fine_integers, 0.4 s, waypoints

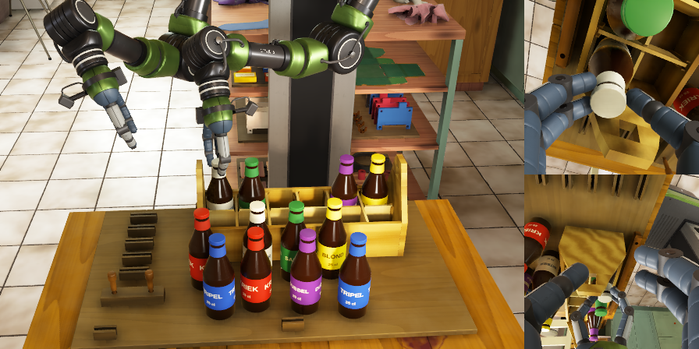R 539 -355 1021, -13 30 -94, -92 -39 0, 39, tips 0 -28 146, 12 27 147, -12 27 147. L 497 -184 939, -2 -1 -100, 92 40 -2, 24, tips 0 20 144, 12 -21 146, -12 -21 146. Base. Camera 1645 1 1599, -86 -7 -51, -8 100 0
53892,-35461,102090,-24438,16114,4095,3870,0,-2842,14555,1151,2735,14678,-1152,2741,14675,49721,-18418,93915,-17180,-26123,273,2417,0,2019,14445,1151,-2108,14612,-1152,-2108,14610,0,0,0

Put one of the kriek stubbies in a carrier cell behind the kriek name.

58846,-29208,99641,-25184,16583,2530,3889,0,-2846,14585,1151,2704,14671,-1152,2713,14668,49143,-14691,98817,-17290,-26586,645,3843,0,2862,14546,1151,-2708,14612,-1151,-2708,14610,-2,-11,0
